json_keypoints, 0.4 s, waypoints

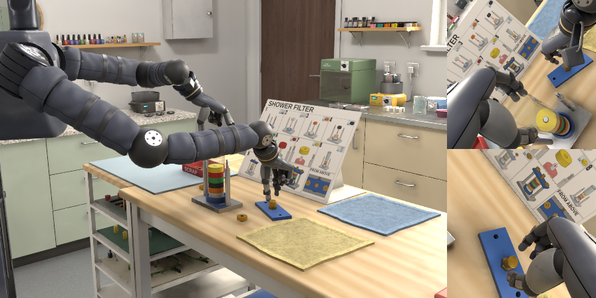R 698 -100 904, 0 0 -100, 70 72 0, 21, tips 15 21 124, 15 72 125, 6 43 74, -10 40 66, -21 39 60. L 552 1 1059, 1 0 -100, -100 -2 -1, 49, tips 15 -14 124, 23 -78 125, 6 -78 126, -10 -43 56, -22 -42 51. Base. Camera 290 -1450 1370, 19 96 -23, 98 -20 -2
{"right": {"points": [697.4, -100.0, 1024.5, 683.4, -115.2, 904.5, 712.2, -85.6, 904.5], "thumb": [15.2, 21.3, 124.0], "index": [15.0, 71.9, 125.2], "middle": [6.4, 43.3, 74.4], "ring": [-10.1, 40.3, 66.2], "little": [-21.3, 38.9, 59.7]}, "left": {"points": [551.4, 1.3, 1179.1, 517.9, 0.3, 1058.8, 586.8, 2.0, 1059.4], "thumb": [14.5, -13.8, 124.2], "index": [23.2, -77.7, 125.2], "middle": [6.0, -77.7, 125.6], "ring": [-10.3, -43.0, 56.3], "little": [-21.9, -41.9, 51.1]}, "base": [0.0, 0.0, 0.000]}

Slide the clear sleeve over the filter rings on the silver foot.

{"right": {"points": [697.1, -99.9, 1024.8, 683.0, -115.2, 904.8, 711.8, -85.6, 904.8], "thumb": [15.3, 21.1, 124.0], "index": [15.4, 72.5, 124.9], "middle": [6.6, 43.3, 74.6], "ring": [-9.9, 41.1, 66.0], "little": [-20.9, 38.9, 60.3]}, "left": {"points": [550.0, 1.7, 1149.7, 524.9, 0.7, 1029.2, 579.0, 2.1, 1030.1], "thumb": [16.1, -35.5, 120.3], "index": [22.7, -66.8, 123.3], "middle": [6.8, -67.8, 122.5], "ring": [-10.7, -42.5, 55.8], "little": [-21.2, -41.0, 51.8]}, "base": [0.2, 0.0, 0.000]}
